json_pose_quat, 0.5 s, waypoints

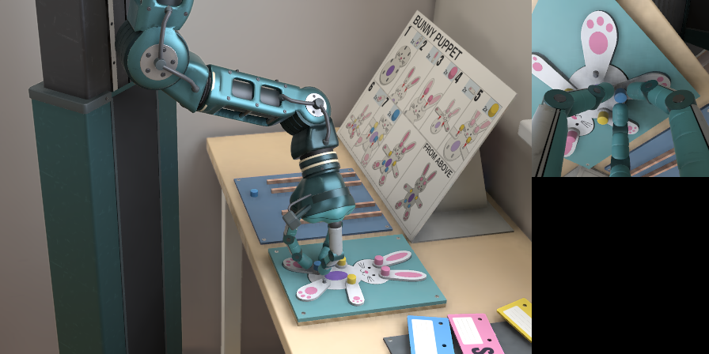R 234 68 30, 0 0 -100, -83 56 0, 17, tips 0 -17 152, 15 9 152, -14 8 152. Base. Camera 722 -1007 831, -42 77 -48, 87 49 3
{"arm": {"position": [0.234, 0.068, 0.030], "rotation": [0.000, 0.469, -0.883, 0.001], "gripper": 0.017, "thumb": [0.000, -0.017, 0.152], "index": [0.015, 0.009, 0.152], "middle": [-0.014, 0.008, 0.152]}, "base": [0.000, 0.000, 0.000]}

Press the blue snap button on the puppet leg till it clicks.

{"arm": {"position": [0.233, 0.068, 0.043], "gripper": 0.019, "index": [0.016, 0.008, 0.152], "middle": [-0.015, 0.008, 0.152]}}
